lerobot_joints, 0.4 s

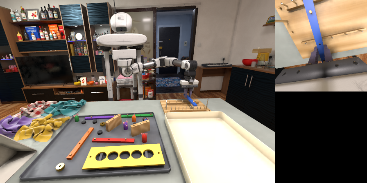R joints -98 98 89 98 82 90 15, 584 393 68, -1 0 -100, -25 -97 0, 19. Torso joints 556. Base. Camera 1324 -146 411, -92 21 -33, 23 97 -4
{"j1.pos": -97.9, "j2.pos": 98.5, "j3.pos": 89.4, "j4.pos": 97.8, "j5.pos": 81.6, "j6.pos": 89.9, "j7.pos": 14.5, "grip.pos": 17, "t1.pos": 555.7, "forward.pos": 0.0, "left.pos": 0.0, "turn_left.pos": 0.0}

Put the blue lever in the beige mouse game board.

{"j1.pos": -97.5, "j2.pos": 97.7, "j3.pos": 90.0, "j4.pos": 97.2, "j5.pos": 82.3, "j6.pos": 89.0, "j7.pos": 14.7, "grip.pos": 0, "t1.pos": 555.7, "forward.pos": 0.0, "left.pos": 0.0, "turn_left.pos": 0.0}
